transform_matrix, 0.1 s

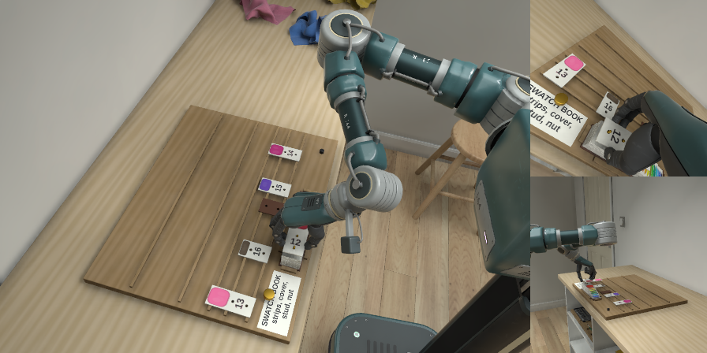R 408 25 82, 0 -3 -100, 100 -9 0, 35, tips 15 22 124, 23 72 125, 7 72 125, -10 42 56, -22 41 51. Base. Camera 442 506 815, 6 -65 -75, -98 -17 7
matrix: 0.094 0.996 0.001 0.408 0.995 -0.093 -0.025 0.025 -0.025 0.004 -1.000 0.082; gripper: 0.035; thumb: 0.015 0.022 0.124; index: 0.023 0.072 0.125; middle: 0.007 0.072 0.125; ring: -0.010 0.042 0.056; little: -0.022 0.041 0.051
base: 0.000 0.000 0.000

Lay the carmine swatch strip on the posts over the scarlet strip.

matrix: 0.093 0.996 0.001 0.407 0.995 -0.093 -0.025 0.025 -0.024 0.004 -1.000 0.075; gripper: 0.020; thumb: 0.016 0.039 0.120; index: 0.022 0.063 0.123; middle: 0.006 0.063 0.122; ring: -0.011 0.041 0.057; little: -0.021 0.041 0.051
